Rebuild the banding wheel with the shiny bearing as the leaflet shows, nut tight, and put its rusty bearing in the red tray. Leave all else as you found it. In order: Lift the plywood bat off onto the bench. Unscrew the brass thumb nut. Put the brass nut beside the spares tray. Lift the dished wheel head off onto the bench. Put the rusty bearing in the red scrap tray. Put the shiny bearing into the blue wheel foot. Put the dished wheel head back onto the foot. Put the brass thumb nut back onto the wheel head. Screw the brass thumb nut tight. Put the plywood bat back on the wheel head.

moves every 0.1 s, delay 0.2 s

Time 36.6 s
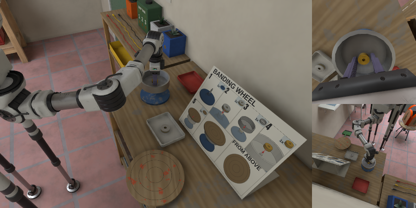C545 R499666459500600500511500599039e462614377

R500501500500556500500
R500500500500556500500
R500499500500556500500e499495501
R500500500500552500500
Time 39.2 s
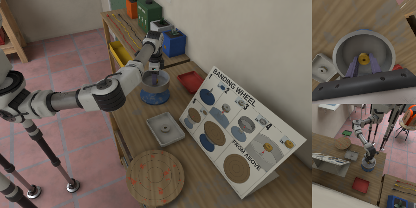C545 R499666459500600500497500600031e462614377

R501500501500443500500
R501500501501443500500
R501500501501444500500
R501500501500444500500
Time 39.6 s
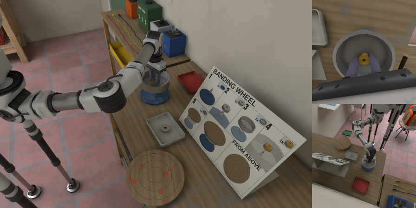C545 R499666459500600500424500565031e463616377

R501500501500443501500
R501500501501443501500
R501500501501443501500
R500500501501443501500
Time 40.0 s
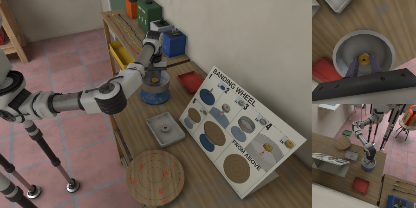C545 R499666459500600499401500487031e463617377

R500500501500443500500
R500500501500444500500
R500500501500444501500
R500500501500443501500
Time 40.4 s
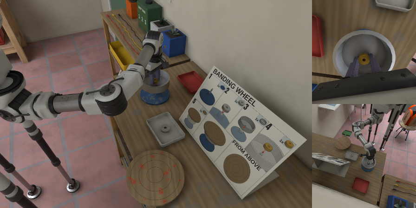C545 R499666459501600500443500418031e463619377

R500500501500443501500
R500500501500443501500
R500500501500443500500
R500500501500443500500
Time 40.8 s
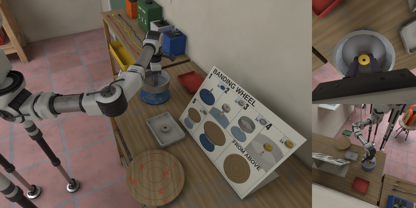C545 R499666459500600500523500403031e463620377

R500500501500447500515e501505502
R500500501500467500508
hold
R500500500
